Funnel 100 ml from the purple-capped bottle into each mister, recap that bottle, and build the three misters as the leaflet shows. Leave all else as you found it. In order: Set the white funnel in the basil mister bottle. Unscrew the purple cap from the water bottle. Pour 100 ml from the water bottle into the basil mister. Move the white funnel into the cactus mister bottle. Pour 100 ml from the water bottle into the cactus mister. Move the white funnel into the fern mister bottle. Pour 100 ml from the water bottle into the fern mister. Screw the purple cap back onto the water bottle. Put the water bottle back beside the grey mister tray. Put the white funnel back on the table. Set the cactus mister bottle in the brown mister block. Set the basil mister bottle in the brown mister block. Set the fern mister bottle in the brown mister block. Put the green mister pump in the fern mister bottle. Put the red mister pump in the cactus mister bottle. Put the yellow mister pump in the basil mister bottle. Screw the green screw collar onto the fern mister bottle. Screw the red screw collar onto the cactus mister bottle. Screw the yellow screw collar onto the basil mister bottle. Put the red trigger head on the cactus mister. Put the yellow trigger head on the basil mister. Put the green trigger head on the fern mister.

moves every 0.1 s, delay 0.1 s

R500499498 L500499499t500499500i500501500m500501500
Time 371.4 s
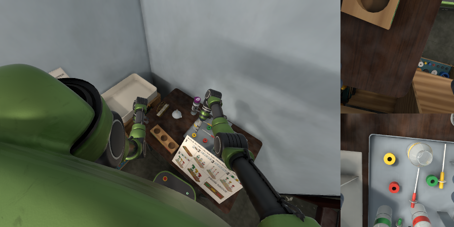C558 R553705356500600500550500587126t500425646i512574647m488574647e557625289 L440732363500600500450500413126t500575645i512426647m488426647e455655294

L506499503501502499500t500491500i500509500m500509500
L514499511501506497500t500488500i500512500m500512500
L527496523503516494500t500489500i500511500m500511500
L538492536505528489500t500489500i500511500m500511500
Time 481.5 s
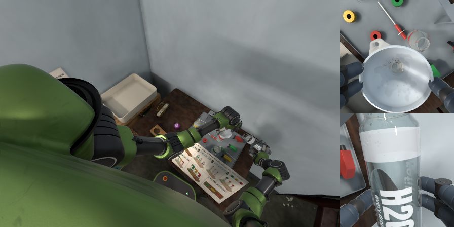C558 R646715318533540585550416520049t500467645i512532646m488532646e566656227 L588699335497600501600503504078t500547645i512452647m488451647e497645294

L443509458501525500500
L451505465501520500500
L462502473500514500500
L476500483
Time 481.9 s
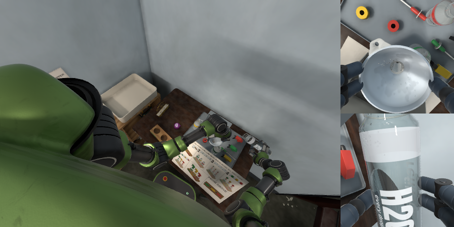C558 R646715318533540585550416520049t500467645i512532646m488532646e567656228 L571702322498600504597503478078t500547645i512452647m488451647e478654284

hold
hold
hold
L498499499
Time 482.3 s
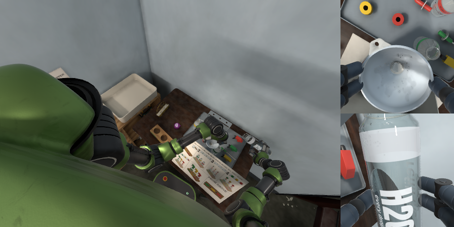C558 R646715318533540585550416520049t500467645i512532646m488532646e567656228 L568702319498600503597503475078t500547645i512452647m488451647e475655283

hold
L499499499
L504500499
L510501499
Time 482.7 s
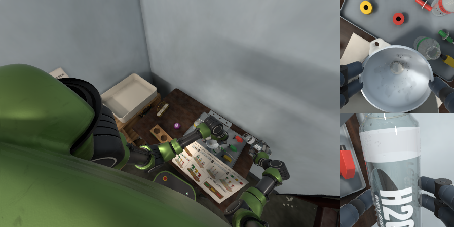C558 R646715318533540585550416520049t500467645i512532646m488532646e567656228 L568702319498600503597503475078t500547645i512452647m488451647e475655283

L520502499
L529503499
L536504498
L538504498501500499500
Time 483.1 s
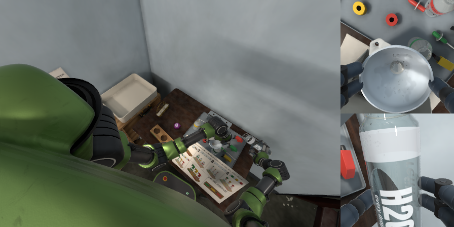C558 R646715318533540585550416521049t500467645i512532646m488532646e567656228 L576703319497600503597503475078t500547645i512452647m488451647e482653285

L534504497
L528504497
L518507498
L508511499
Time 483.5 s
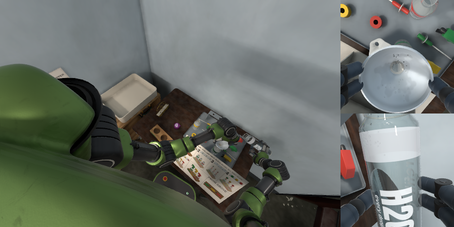C558 R646715318533540585550416520049t500467645i512532646m488532646e566656228 L586705319498600504597503475078t500547645i512452647m488451647e490650287

L502515500
L499517500
L499519500
L499520499
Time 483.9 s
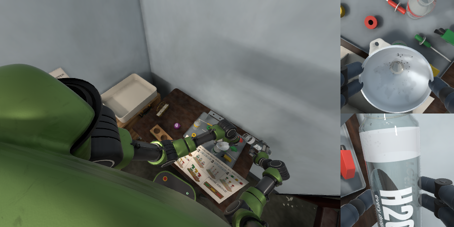C558 R646715318533540585550416520049t500467645i512532646m488532646e566656228 L587709319498600504597503475078t500547645i512452647m488451647e491650287

L499518499
L498514499
hold
L498503500
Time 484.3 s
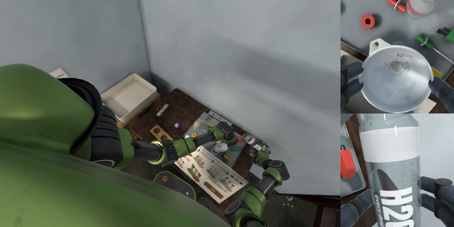C558 R646715318533540585550416520049t500467645i512532646m488532646e566656228 L587715318498600504597503475078t500547645i512452647m488451647e491649287

hold
hold
hold
Lt500494500i500505500m500505500
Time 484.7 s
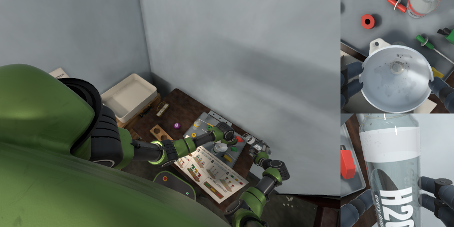C558 R646715318533540585550416520049t500467645i512532646m488532646e566656228 L587715319498600504597503475078t500547645i512452647m488451647e491649287

Lt500499500i500500501m500500501
Lt500502500i500498500m500498500
Lt500503500i500497500m500497500
Lt500504500i500497500m500497500
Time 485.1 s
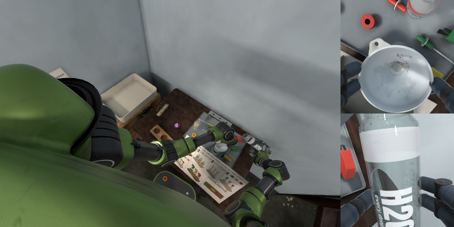C558 R646715318533540585550416520049t500467645i512532646m488532646e566656228 L587715319498600504597503475082t500549645i512450647m488449647e491649287

Lt500509500i500493500m500493500
Lt500511500i500491500m500491500
Lm500494499
hold
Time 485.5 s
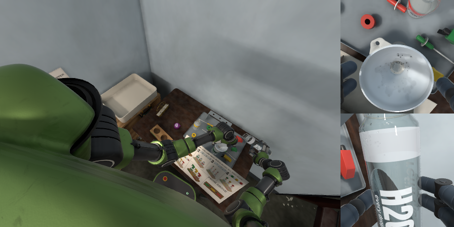C558 R646715318533540585550416520049t500467645i512532646m488532646e566656228 L587715319498600504597503475101t500560645i512441647m488441647e491649287

hold
Lm500499500
hold
hold
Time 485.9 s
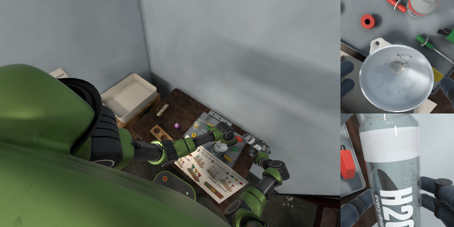C558 R646715318533540585550416520049t500467645i512532646m488532646e566656228 L587715319498600504597503475104t500561645i512440647m488440646e491649287

L499494499
R497498499 L499487500
R491498499500496500500 L498476501499499500500
R481498498500490500500 L496468504497498500500
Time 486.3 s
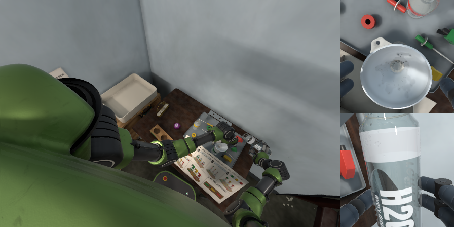C558 R646715318533540585550416521049t500467645i512532646m488532646e566656228 L587713319498600504597503475104t500561645i512440647m488440646e491649287

R466498498500482499500 L489469512493495500500
R452498497501475499500 L481477521489491501500
R443499497501470499500 L467494534483485500500
R440499496500469500500 L454509544478480499500
